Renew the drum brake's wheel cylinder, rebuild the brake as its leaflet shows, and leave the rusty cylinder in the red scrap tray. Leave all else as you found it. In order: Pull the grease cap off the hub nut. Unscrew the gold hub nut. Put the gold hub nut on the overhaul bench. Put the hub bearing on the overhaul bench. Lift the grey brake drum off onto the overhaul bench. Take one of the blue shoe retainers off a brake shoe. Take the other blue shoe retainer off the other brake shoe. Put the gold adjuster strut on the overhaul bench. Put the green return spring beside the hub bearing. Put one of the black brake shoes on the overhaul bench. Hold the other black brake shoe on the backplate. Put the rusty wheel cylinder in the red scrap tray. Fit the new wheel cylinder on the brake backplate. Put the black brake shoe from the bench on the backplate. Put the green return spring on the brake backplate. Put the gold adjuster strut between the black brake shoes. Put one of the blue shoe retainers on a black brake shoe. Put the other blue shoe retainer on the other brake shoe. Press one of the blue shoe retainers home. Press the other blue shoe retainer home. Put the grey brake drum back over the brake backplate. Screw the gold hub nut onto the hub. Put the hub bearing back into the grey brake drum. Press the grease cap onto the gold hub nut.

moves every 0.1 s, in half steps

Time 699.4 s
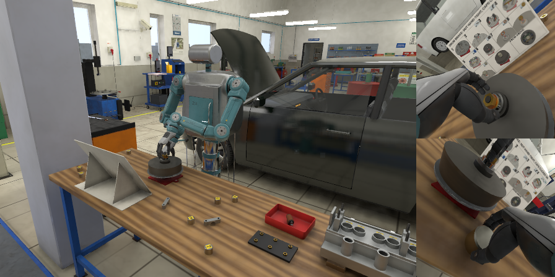C518 R436674648500600500432500427051t515510624i524575626m506575625e423621733 L438645606500600500551500586051t515486625i524421625m507421625e521613614

L500500500500532500500
L500502498500542500500t500495500i500505500m500505500
L500500500500544500500t500495500i500505500m500505500
L500500500500528500500t500495500i500505500m500505500
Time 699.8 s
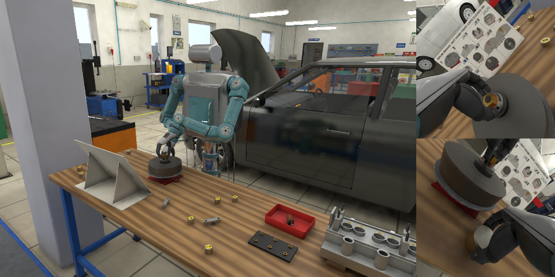C518 R436674648500600500432500427051t515510624i524575626m506575625e423621733 L438645606501600499574500568038t515480625i524427625m506427625e526612609

Li500505500m500505500
Lt500495500i500505500m500505500
Lt500495500i500505500m500505500
Lt500495500i500505500m500505500
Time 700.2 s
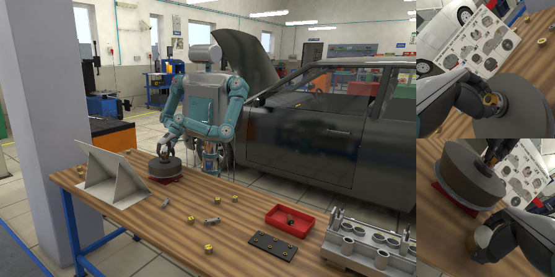C518 R436674648500600500432500427051t515510624i524575626m506575625e423621733 L438645606500600499575500567027t516475625i524433625m507432626e527612608

Lt500495500i500505500m500501500
Lt499499499i500503500m500500499
Lt500487496i499505498m500507497
Lt502474491i498512496m499514495
Lt503473491i498513496m499515495
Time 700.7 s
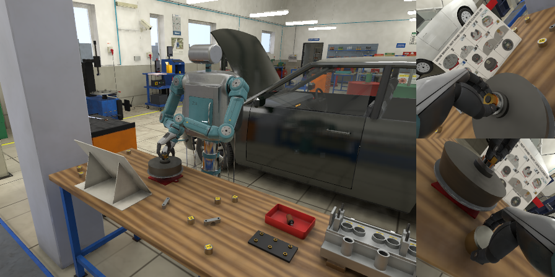C518 R436674648500600500432500427051t515510624i524575626m506575625e423621733 L438645606500600499575500567023t515472624i524436625m506433625e527612608

Rt502523498i498489498 Lt502476492i498511497m499514495
hold
hold
L500500500502534500500
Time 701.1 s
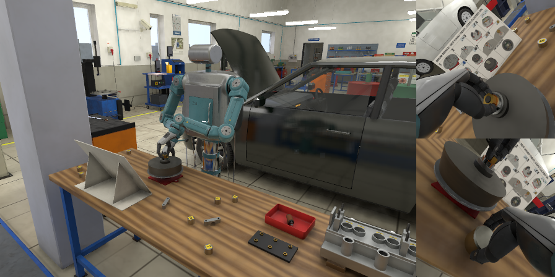C518 R436674648500600500432500427051t516509625i523575626m506574625e423621733 L438645606500600499576500565023t515472624i524436625m506433626e527612608

Rt501524497 L500500500502568498500
L500500502502582500500t502473490i498513495m500514494e531464443
L500500498500576500500t501471488i498516494m500512495
L500498498500548500500t500468486i497517493m500513494
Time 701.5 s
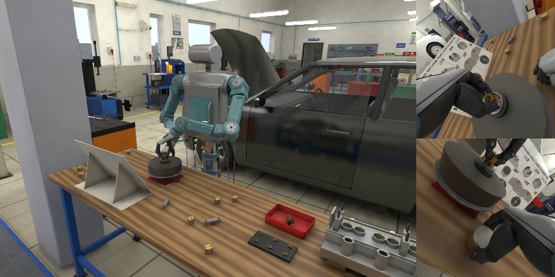C518 R436675648500600500432500427051t516509625i523575626m506574625e423621733 L438645606500600499599500516019t522470624i524435625m506437624e533606598

L500498498502518500500t496469487m500512495
hold
Lt494470488
hold
Lt493470487i498518493
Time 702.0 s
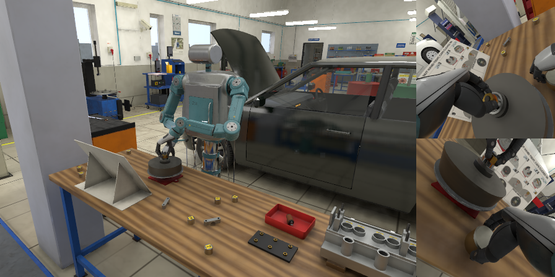C518 R436674648500600500432500427051t516509625i523575626m506574625e423621733 L438645606500600500599500513018t522469624i524435625m505437624e533605596

Rt500524497i499490498m500487496
Lt491470487
hold
hold
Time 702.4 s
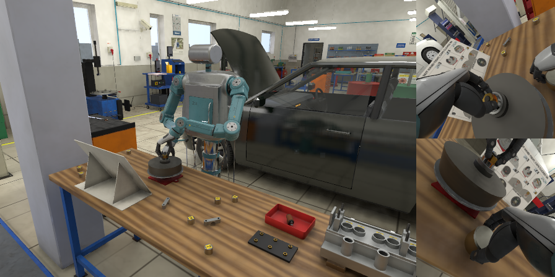C518 R436675648500600500432500427051t516509625i523575625m506574625e423621733 L438645606500600500599500513018t521469624i525435625m505437624e533605596

hold
L498500498500520500500t491470487i497517494
L498500498500536500500
L498500496500528500500t490470487
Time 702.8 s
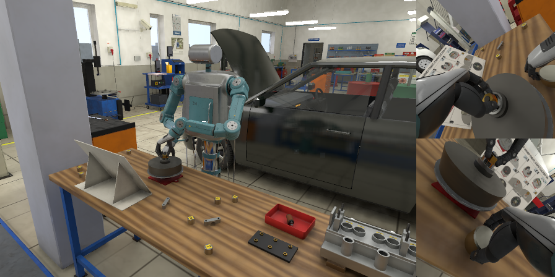C518 R436674648500600500432500427051t516509625i523575625m506574625e423621733 L438645606500600500600500498018t521469624i525436625m505437625e533603595

hold
hold
Rt499523496 Lt488470486
hold
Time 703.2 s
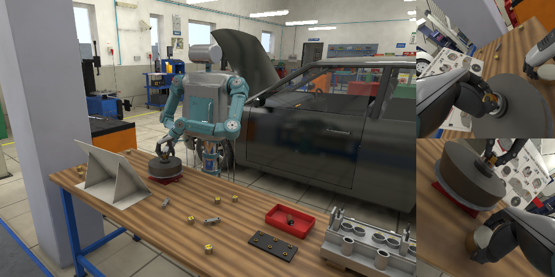C518 R436674648500600500432500427051t515509625i523575625m506574625e423621733 L438645606500600500600500496018t521469624i525436625m505437625e533603594

hold
hold
hold
L498500496498522498500t487470486
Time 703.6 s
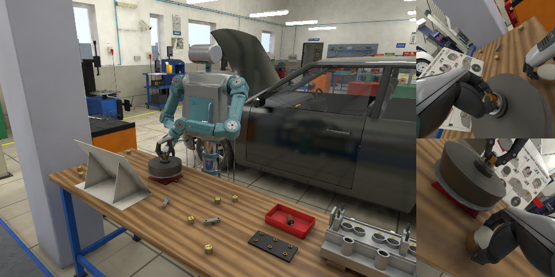C518 R436674648500600500432500427051t514509624i523575625m506574625e423621733 L438645606500600500600500495018t520469624i525436625m505437625e533603594

L498500496498538498500
Rt501524497m500487495 L498500496500530500500
hold
hold
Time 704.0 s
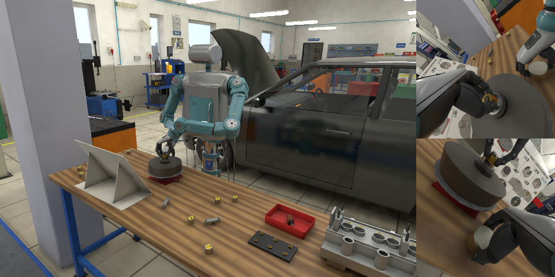C518 R436674648500600500432500427051t514509624i523575625m506574625e423621733 L438645607500600500598500479018t519469624i525437625m505436625e533600592

hold
hold
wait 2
L498500494500522498500
Rt502524497 L498500494500538498500
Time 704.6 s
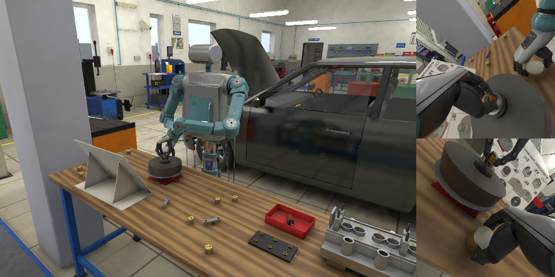C518 R436674648500600500432500427051t514509624i523575625m506574625e423621733 L438645607500600500595500470018t520469624i525437625m505436625e532599592

L498498494500530500500
hold
hold
L496498494
hold
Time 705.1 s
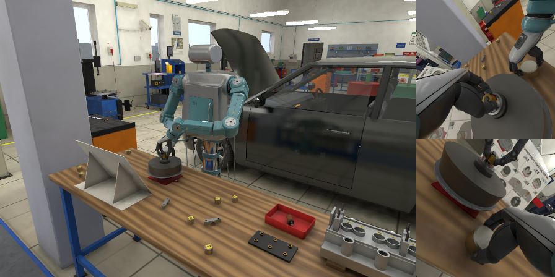C518 R436674648500600500432500427051t515509624i523575625m506574625e423621733 L438645607500600500593500463017t521469624i525438625m505436625e531598591

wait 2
Lt493485495i498507497m501507497
R500498498 L496496494t500499500i500500501m500501500
R500488498 Lt500501500i500499500m500499500
R500474498e488494497 Lt499502500i500499500m500498500
R500454496500494500500 Li500498500m500497500
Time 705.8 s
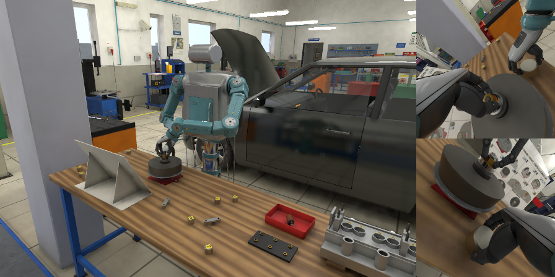C518 R436672648500600500432500427051t515509624i523575625m506574625e422620733 L438645606500600500592500462021t523471624i525436625m504435625e530598591

R498436490500488500500 L500494498t497502500i500498500m500497500
R499416480500482500500 L500478498t495509500i500491500m500492500
R499402472500478500500 L502460496500498500500t492511500i499490500m501492500
R502400462502476500500e469488444 L521464489500488500500t493510500i499492500
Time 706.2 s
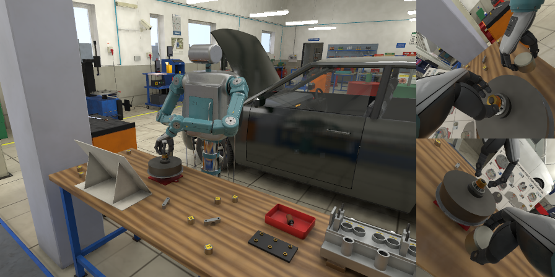C518 R436655644500600500441500419051t515509624i523575625m506574625e417618729 L438640606500600500593500462036t519479624i525428625m505428625e531596590

R502404452502478500500e471486429 L539476480500476500500t496504500m502497500
R503410440500478500500e478484417 L553488470500468498500t499500500
R503418428500476498500 L556494469500464498500
R504432418502476498500 L556498469500462500500
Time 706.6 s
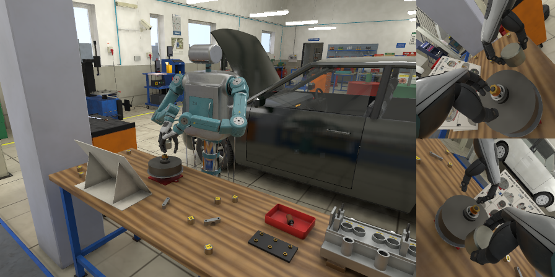C518 R437636631500600500456500410051t515509624i523575625m507574625e412615712 L448637600501600500599499483043t515482624i524425625m506425625e542596587

R504448408500478500500 L558500469500464500500
R504474404498478500500 L560504467500464500500
R504498408498480500500 L558504467500464500500
R501518430500484500500 L558504469500464500500
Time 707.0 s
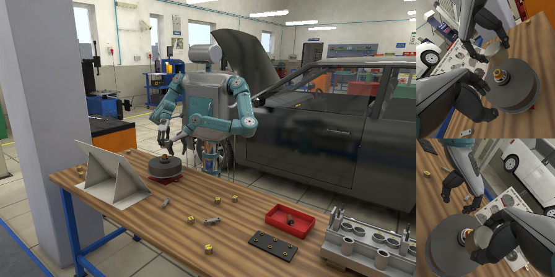C518 R437629612500600501472501404051t515509624i523575625m507574625e412610694 L460637593500600500599500510042t515482624i524425625m507425625e556597588

R500530454500488500500 L558504467500464500500
R501530478498492500500 L558506469500464498500
R500522492 L556506469500464498500
R498512498 L556506469498464500500
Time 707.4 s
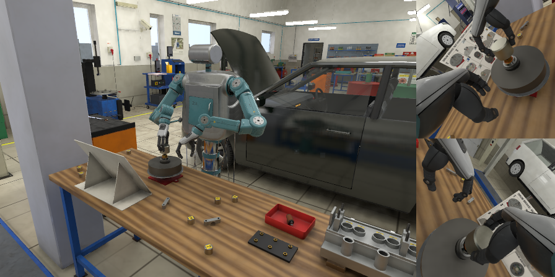C518 R438634605500600501478501402051t515509624i523575625m507574625e414609692 L473638586500600500593500537042t515482624i524425625m507425625e568596590

R500506500 L554508468498466500500
L545506474500472500500e536486506
L535504480500478500500
L527504485500482498500
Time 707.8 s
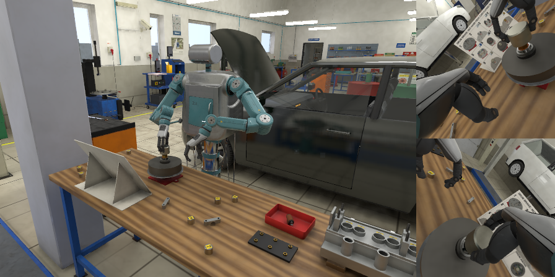C518 R438635605500600501478501403051t515509624i523575625m507574625e414609692 L482639580500600500583500556042t515482624i524425625m507425625e576594592

L519502489500488498500
L510502494500494500500
hold
L500500500
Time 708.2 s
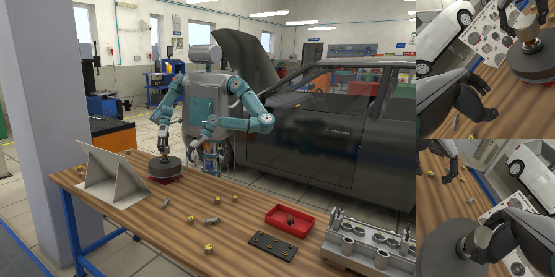C518 R438635605500600501478501403051t515509624i523575625m507574625e414610692 L485640579500600500580500560042t515482624i524425625m507425625e578593592

hold
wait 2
R500500498500500498500t502534494i499486497m499483494
R498504498498500498500t503538492i499484496m499481493
R498512498t503540491i499483496m499480493
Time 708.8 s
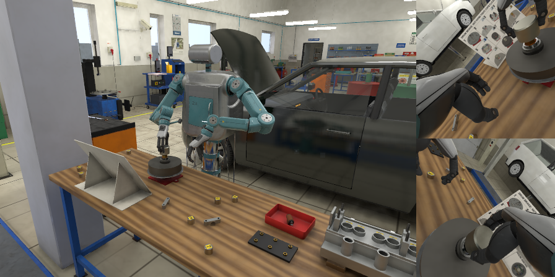C518 R437636605501600500478500403050t515509624i523575625m506574624e414610692 L485640579500600500580500560042t515482624i524425625m507425625e578593592

R500520500
R500526500
R500530500
R500530500
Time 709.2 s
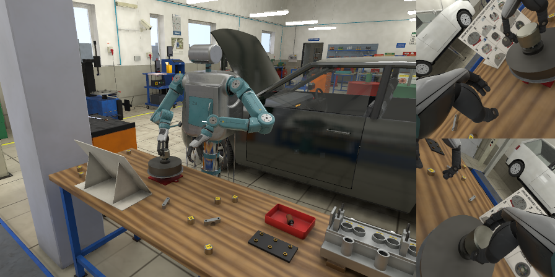C518 R437642605501600500478500403050t515509624i524574625m506574625e415611694 L485640579500600500580500560042t515482624i524425625m507425625e578593592

R500526500
R500524500
R500522500
R500522500
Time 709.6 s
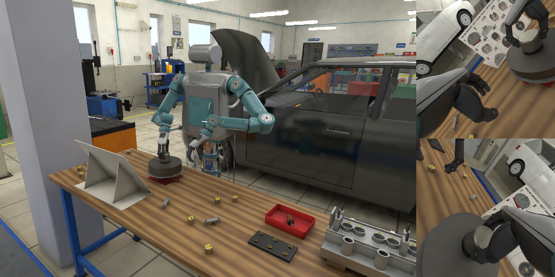C518 R437646605501600500478500403050t515509624i524574625m506573624e416612695 L485640579500600500580500560042t515482624i524425625m507425625e578593592

R500520500
R500522500
R500518500
R500508500t503539491i499483496m500483495
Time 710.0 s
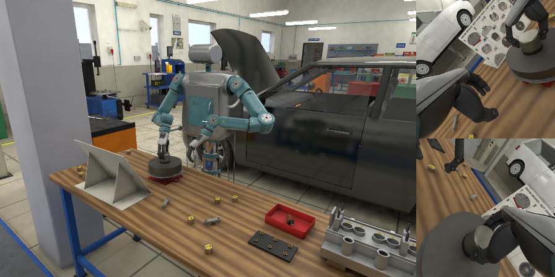C518 R437647605501600499478500403050t515509624i523574625m506573624e416613696 L485640579500600500580500560042t515482624i524425625m507425625e578593592

R500498502
R500494500
R500492500
hold
hold
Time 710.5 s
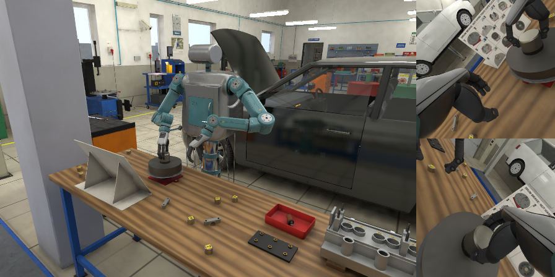C518 R437646605501600500477500403050t515509624i524574625m506573625e416613696 L485640579500600500580500560042t515482624i524425625m507425625e578593592

hold
R500490500t501520498i499491499m500490498 Lt500506500i500494500m500494500
Rt500501500i500499500m500499500 Lt500511500i500488500m500488500
R500490498t500499500i500501500m500501500 Lt500516500i500484500m500484500
Rt500499500i500501500 Lt500518500i500482500m500482500
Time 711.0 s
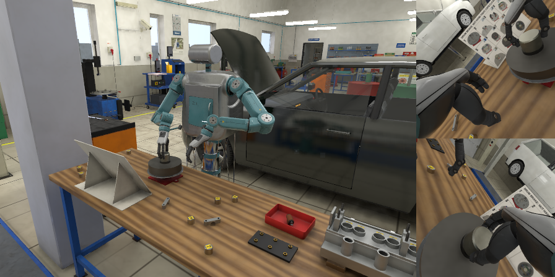C518 R437645605501600499478500403054t515506624i525575625m506575625e416612695 L485640579500600500580500560067t515494624i524411625m507412625e578593592

R502496500t500499500i500502500m500502500 Lt500519499i500484500m500482500
R502496500t500499500i500503500m500503500 Lt500515499i499489500m500485500
R500478502t500495500i500510500m500511500e490490494 Lt500509499i500492499
R496458506t501491500i499514500m500515500
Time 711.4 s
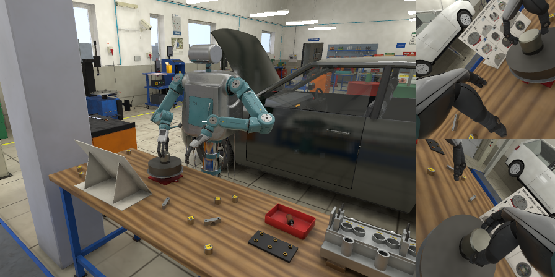C518 R437641605501600499478500403063t515503624i525582626m506581626e415611695 L485640579500600500580500560096t515512623i524396625m507394625e578593592

R477454525502502500500t500493500i499513500m500514500
R456462548502506500500t500502500i499504500m500504500
R437480567500508500500t499500500i500505500m500505500 Li500499500
R426496577500510500500t500495500i500509500m500509500
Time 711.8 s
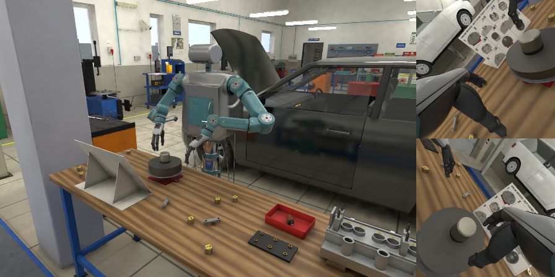C518 R427634616501600499473500404077t515500624i524592626m507592626e408610702 L485640579500600500580500560096t515512623i524395625m507394625e578593592

R422506580502510500500t500487499i500514500m500515500
R424510581502510500500i500512499m500513500
R424512579500510500500
R426514577500510502500e468468595
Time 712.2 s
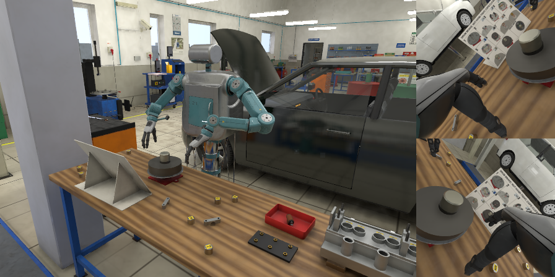C518 R411637633501600499466500406096t515488623i524605624m507606626e401607722 L485640579500600500580500560096t515512623i524396625m507394625e578593592

R437516567502508502500
R449514554502508500500
R464512538
R475510527500504500500
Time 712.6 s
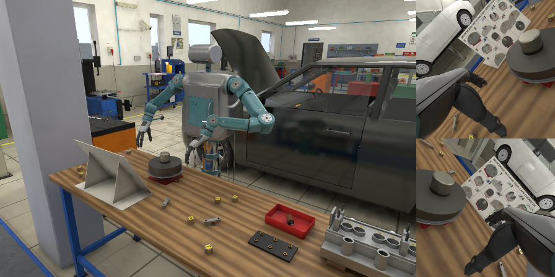C518 R401639644500600500462500408096t515488623i524606624m507606626e397600737 L485640579500600500580500560096t515512623i524396625m507394625e578593592

R485506513
hold
hold
hold
